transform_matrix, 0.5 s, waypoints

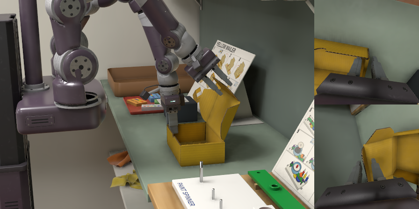R 502 -135 226, 68 -2 -73, -73 3 -68, 30. L 380 25 54, 7 1 -100, 3 100 1, 30. Base. Camera -5 -1613 584, 19 95 -26, 98 -21 -2
right matrix: -0.034 -0.731 0.682 0.502 -0.999 0.027 -0.021 -0.135 -0.003 -0.682 -0.731 0.226; gripper: 0.030
left matrix: -0.997 0.028 0.069 0.380 0.028 1.000 0.006 0.025 -0.068 0.008 -0.998 0.054; gripper: 0.030
base: 0.000 0.000 0.000

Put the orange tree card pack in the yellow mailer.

right matrix: -0.073 -0.771 0.633 0.469 -0.997 0.060 -0.042 -0.146 -0.005 -0.634 -0.773 0.253
left matrix: -0.997 0.028 0.069 0.383 0.028 1.000 0.007 0.038 -0.069 0.008 -0.998 0.097
